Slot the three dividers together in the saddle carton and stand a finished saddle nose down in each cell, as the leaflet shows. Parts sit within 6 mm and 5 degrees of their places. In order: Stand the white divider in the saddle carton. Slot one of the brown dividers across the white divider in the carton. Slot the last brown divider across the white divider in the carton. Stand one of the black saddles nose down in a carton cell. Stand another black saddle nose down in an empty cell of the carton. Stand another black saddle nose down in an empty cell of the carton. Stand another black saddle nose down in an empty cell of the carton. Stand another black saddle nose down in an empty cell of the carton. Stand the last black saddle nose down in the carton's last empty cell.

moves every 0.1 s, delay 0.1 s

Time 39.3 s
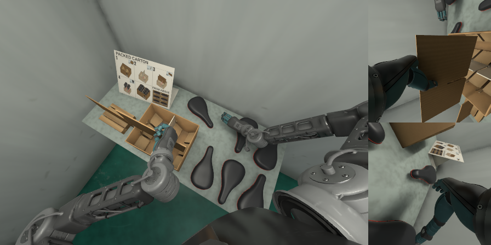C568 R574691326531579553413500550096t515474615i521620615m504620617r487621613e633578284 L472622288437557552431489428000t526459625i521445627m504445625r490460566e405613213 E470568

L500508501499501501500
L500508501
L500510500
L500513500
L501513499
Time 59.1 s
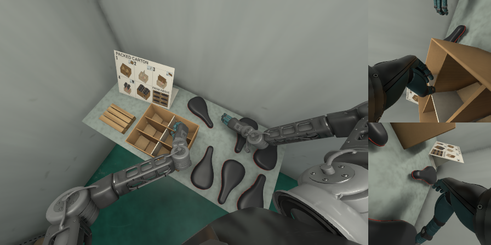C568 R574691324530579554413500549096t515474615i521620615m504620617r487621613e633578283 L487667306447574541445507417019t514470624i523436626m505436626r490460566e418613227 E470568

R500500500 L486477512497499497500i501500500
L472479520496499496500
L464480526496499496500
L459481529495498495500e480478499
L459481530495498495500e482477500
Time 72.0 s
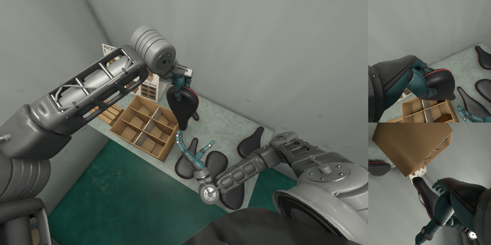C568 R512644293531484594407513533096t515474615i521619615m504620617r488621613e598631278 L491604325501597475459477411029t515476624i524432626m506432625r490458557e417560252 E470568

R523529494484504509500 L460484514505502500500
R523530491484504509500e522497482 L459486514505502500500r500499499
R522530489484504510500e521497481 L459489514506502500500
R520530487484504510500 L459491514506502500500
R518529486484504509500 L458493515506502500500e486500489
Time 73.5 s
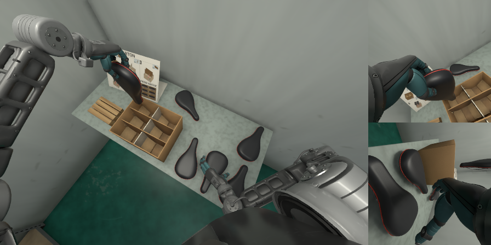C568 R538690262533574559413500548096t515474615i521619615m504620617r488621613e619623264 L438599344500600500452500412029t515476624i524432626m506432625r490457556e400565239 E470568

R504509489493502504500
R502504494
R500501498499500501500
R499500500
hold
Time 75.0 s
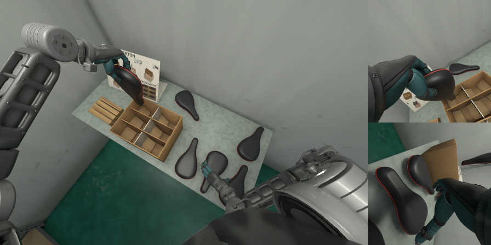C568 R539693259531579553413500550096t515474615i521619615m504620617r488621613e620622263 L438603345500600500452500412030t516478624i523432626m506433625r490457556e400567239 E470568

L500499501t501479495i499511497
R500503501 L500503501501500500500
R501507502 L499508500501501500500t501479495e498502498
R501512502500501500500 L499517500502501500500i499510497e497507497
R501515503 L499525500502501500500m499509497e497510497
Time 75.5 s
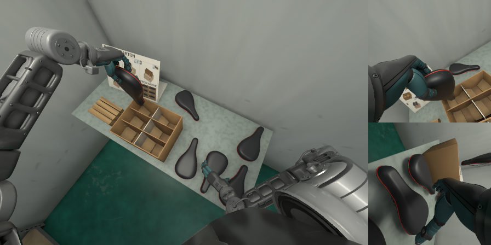C568 R539697260531579553414500550096t515474615i521619615m504620617r488621613e620623263 L438609345500600502451502413030t515478625i524433625m507433625r490457556e400569239 E470568

R502518504 L499534500t502480495
R502519505 L498539500501501500500
R502519505 L499544501
R503518505 L499547500
R503518505 L500547501
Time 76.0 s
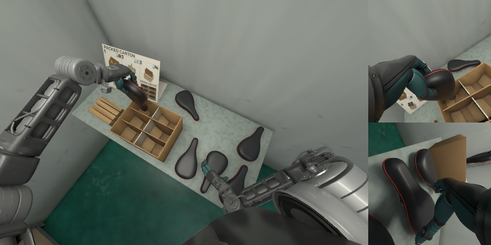C568 R540706261531579553414500550096t515474615i521619615m504620617r488621613e618625263 L438629345500600503450503413030t515478625i524433625m506433625r490457556e400579237 E470568

R503518506 L500547501e505518499
R502517505 L500545501
R502515504 L500542500
R501511503 L501537500
R501506502 L500529500
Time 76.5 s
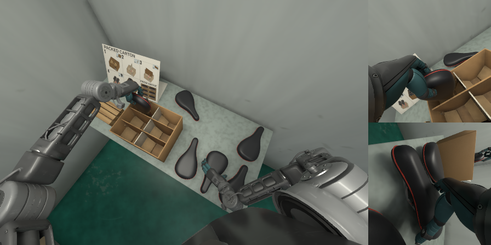C568 R541714264531579553414500550096t515474615i521619615m504620617r488621613e616626262 L438654345501600503450503413030t515478625i524433625m506433625r490457556e404590238 E470568

R500503501 L499519500
R500502501 L499510501
L500504501
L500501501
hold
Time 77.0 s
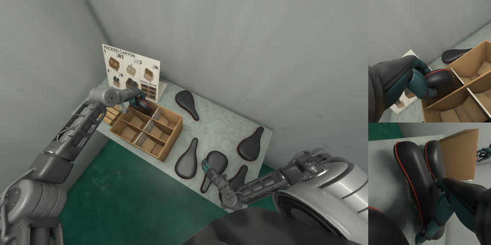C568 R541715264531579553414500550096t515474615i521619615m504620617r488621613e616626262 L438658345501600503450503413030t515478625i524433625m506433625r490457556e406593238 E470568

hold
hold
hold
hold
hold
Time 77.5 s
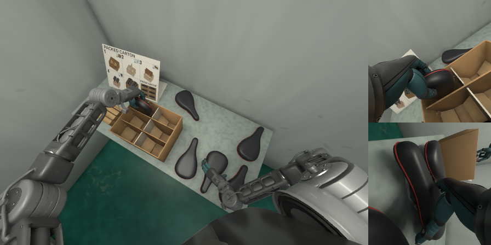C568 R541715264531579553414500550096t515474615i521619615m504620617r488621613e616626262 L438658345501600503450503413030t515478625i524433625m506433625r490457556e406593238 E470568

L499498500
R500500500
hold
hold
Rt500508505i500489507m500488507r500486508 L500501499501499500500
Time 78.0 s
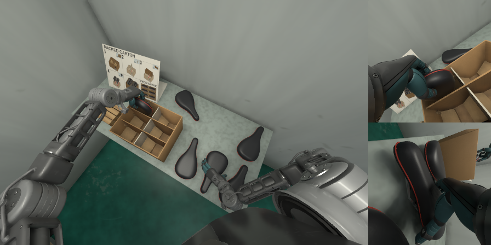C568 R541715264531579553414500550096t515474615i521619615m504620617r488621613e616626262 L438658345501600503450503413030t515478625i524433625m506433625r490457556e405593238 E470568

Rt500512507 L499504498
Ri500489507m500488507r500487507 L499507496501499500500
Rt500506504i500489505m500503497r500501499 L499508497
Rt500497498i500500499m500501499r500499500 L500508498501500500500
Rt501500498i500497500m500497500 L500506500
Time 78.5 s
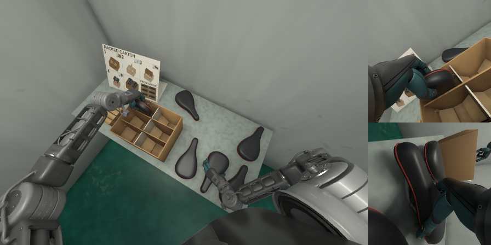C568 R541715264531579553414500550096t514481620i521608623m504614621r487610619e616626262 L437662344501600505452504413030t515478625i524433625m506433625r490457556e405595236 E470568

Rt502508501i500495501m500493503r500499500 L500502500
Rt500514504i500489505m500489504r500498501 L500500500
Rt499514504
Ri500489503r500499500
Rt500519504i499484504m500493501r500498501 Lt501485496i499507498m500507497
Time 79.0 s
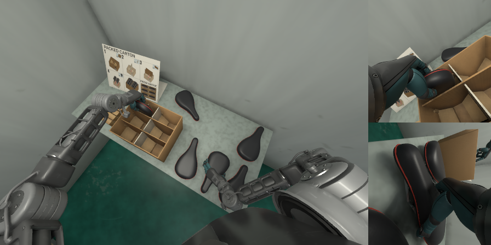C568 R541715264531579553414500550096t515482620i521607624m504607625r488607621e616626262 L437663344500600505451505413030t515478625i524433625m506433625r490457556e405595236 E470568

Rt501534504i499477505m500490501r500496501 L500500500t500495499i500503499m500503499
Rt501540504i499475505m501489501r500491502 Lt500501500i500499500m500499500
Rt501541504 L500501501t500503500i500497500m500497500
Rt502540504 Lt500504500i500495500m500495500
L500500500t500515500i500483500m500483500r500502504
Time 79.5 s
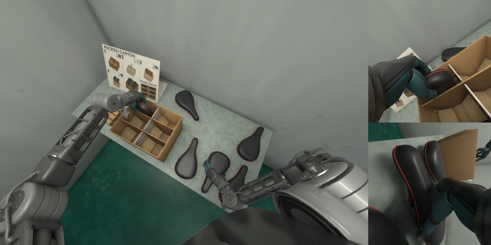C568 R541715264531579553414500550096t515482620i521605625m504605625r487603622e616626262 L438663344501600505451505413037t515481625i524429625m506430625r490457556e405596236 E470568

L499498499t500518500i500479500m500479500r500501505
L499494499t500514500i500484500m500484500r500501506
L500488500t500506500r500501506e495491500
L500479500t500501500
R501501500r500493501 L500471499r500501503
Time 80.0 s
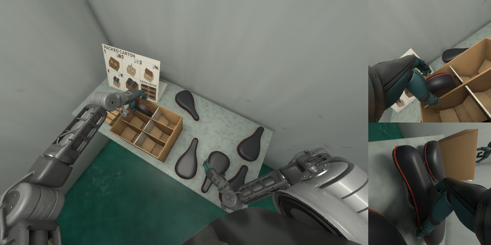C568 R541715264531579553414500550096t515483621i521606624m504606625r487604621e616626262 L437658344500600505451505413074t515498625i524410626m506410626r490459564e403592236 E470568

R501496499 L503467497498499500500
R501490499 L507466496497498500500r500500501
R501479500 L512468494494497499500r500500501
R499470502t496538502m500488501r501492502e507489508 L516471491492496499500
R496464502501500499500t494537502e506490508 L521473488490496500500
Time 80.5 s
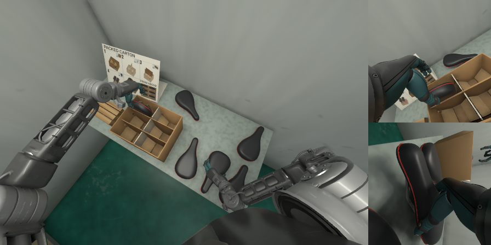C569 R547710264530579553413500549096t520485622i521608623m504607625r487604621e624627265 L447644339501600497456498410073t515498625i524409626m506410625r490460566e406587234 E470568

R492462504503499498500e503494506 L522474487489496500500
R483463507507496496500t492536502 L522475487489495500500
R476465511510494494500 L522475487489495500500e506480510
R469466514513493493500 L522474487488495499500
R465465516514493493500t492536502 L521474487488495499500
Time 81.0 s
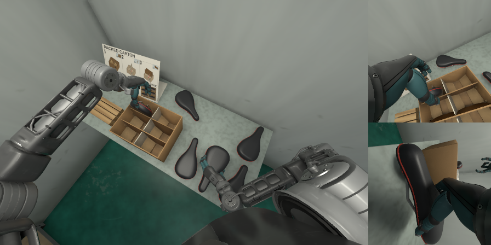C568 R530686270532566568409501543096t518485622i521608623m504607625r488605621e616625266 L455626332503597475464478409073t515498625i524409626m506410625r490460566e403574241 E470568

R465466517515492492500 L522475487489495500500
R466466517515492492500 L522475487489495500500
R466466517514492492500 L522475487489495499500
R465466517514492492500e474513509 L522475487489495499500
R465467517515492492500t492535502i499473506m501487501e473511512 L522475487489495500500
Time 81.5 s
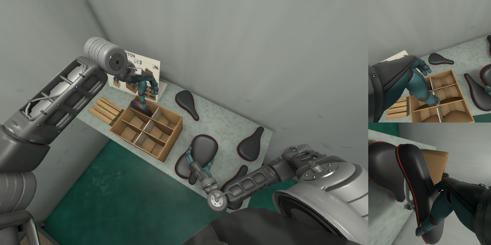C568 R513669279530544585405504531096t517485622i521608623m504607625r488605621e604633268 L465614325506591459471462412073t515498625i524409626m506410625r490460566e408567246 E470568

R466467518515492492500 L521476488489495500500
R467467518514492492500 L520477488489495500500
R467466518514492492500 L519479489490495500500e514486509
R466466518515492492500 L514483492493497500500
R466467518514492492500i499473505r501489502 L509490494495498499500
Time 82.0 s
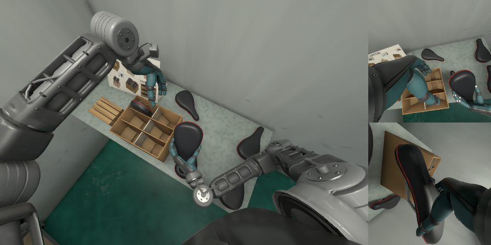C568 R495650289521515597403512519096t516486622i522608623m505608625r488605621e590636275 L475602318509582444479447418073t515498625i524409626m506410625r490460566e415560251 E470568

R468469517513492493500 L504495497
R472471516512493494500
R479478512510495495500e484497515
R486485508506497496500
R494493504503498498500
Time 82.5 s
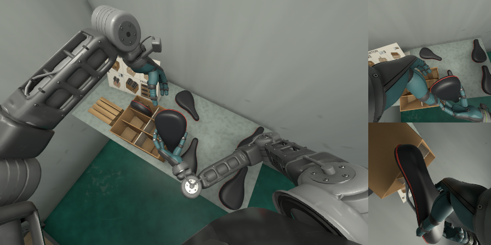C568 R481636297511494599403520512096t516486622i522608623m505608625r488605621e581636282 L476601317511581442479445419073t515498625i524409626m506410625r490460566e415560251 E470568

Rt494533502i498472506
R500500500
hold
L500501500t500497500i500504500m500505500
L502504499500501501500
Rm499487501r501488503 L504508498499501502500i500504500m500505500
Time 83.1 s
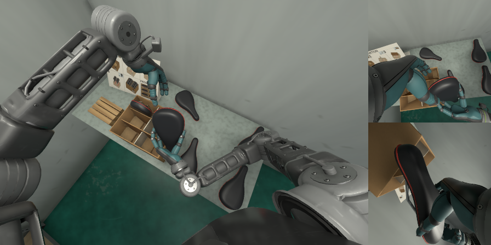C568 R481636297510494599403520511096t516486622i522608623m505608625r488605621e581635283 L476601317510581442479445419070t515497625i524411626m506412626r490460566e416560251 E470568

L507514497498502502500t500497500i500504500m500505500
L509519495498503502500t500497500i500504500m500505500
L509522491498503502500i500504500m500505500
L506523488498502502500t500497500i500504500m500505500
L503521487t500497500i500505500m500505500e494507497
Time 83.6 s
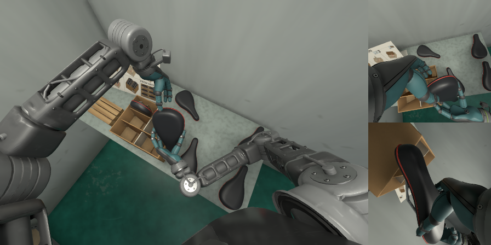C568 R481636297510494599403520511096t516486622i522608623m505608625r489606622e581635283 L480610314505579439478441422059t515493625i524417626m506419626r490460566e417564252 E470568

Rt495532502i498471505 L502518487t500497500i500505500m500505500e491506495
L501514490t500497500i500505500m500506500e492505495
L500510493t500496500i500506500m500506500
L500505496t500496500i500506500m500506500
Lt500496500i500506500m500506500
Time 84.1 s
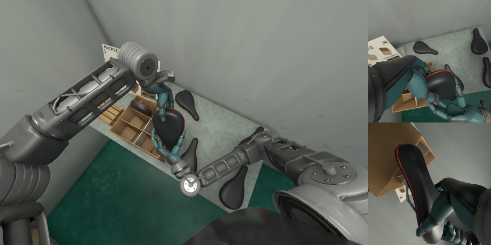C568 R481636297510494599403520511096t516485622i522608623m505608625r488605622e581635283 L480618309504579439478441422046t515488625i524426626m506428626r490460566e414566250 E470568

L500501499t500495500i500506500m500506500
Lt500495500i500506500m500501500
L500501499t500494500i500506500
L500501499t500494500i500504500
Rt495531502 Lt500494500i500501500
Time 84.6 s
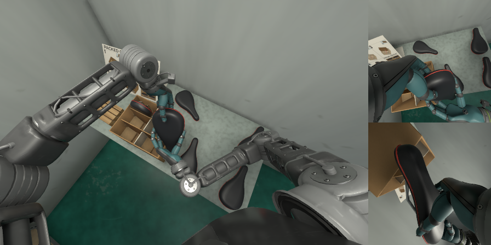C568 R481636297510494599403520511096t516485622i522608623m505608625r488605622e581635283 L480618308504579439478441422034t515481625i524433626m506432626r490460566e413567250 E470568

Lt501492498i499506498m500505498
Lt502477494i498515496m499512496r500500498
L500501500t503464487i497522492m499519492r500500497
Lt504460484i497523491m499519491
Lt504459484i497524491m499519492r500500497
R500500500t497515503i499485504m500494501r500494502 Lr500500497
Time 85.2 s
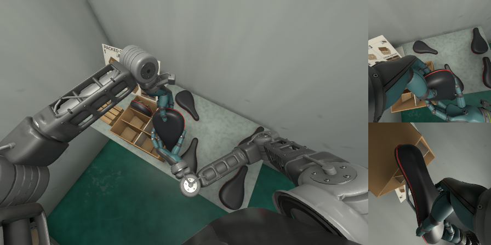C568 R481636297510494599403520511096t516485622i522608623m505608625r488605622e581635283 L481619308504579439478441422029t515478624i525434626m506434625r490460563e413567250 E470568

Rt500501500i500501500m500500501r500500501
R499499496t500498500i500503499m500502499r500502499 Lt504459483r500500497
R498496491t500496499i500506497m500504497r500504498
R496493482t499491496i499510493m500510492r500510494 L498499502501501500500
R494490471499500500500t499487492i499514490m499512491r500510494 L495497505502501500500r500499498
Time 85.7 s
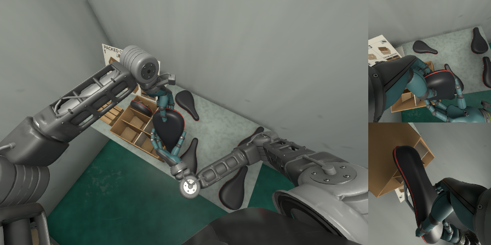C568 R481635294510494599403520512096t516482621i522611622m505611623r488609621e579637281 L481619308504579439478441422029t514478625i526435625m505434625r490460559e413567250 E470568

R496490469499500500500t502491493i499510493m499508495r500509494 L491495511503501499500
R501492476497499500500t500496497i499502498r499506496 L487493518505502499500
R512498494495498500500t499501499 L485492524506503499500t506459483r500499498
R523505514492496500500i500497501e531487515 L483490527507503500500
R531512530490495500500t499501500 L481489528508503500500
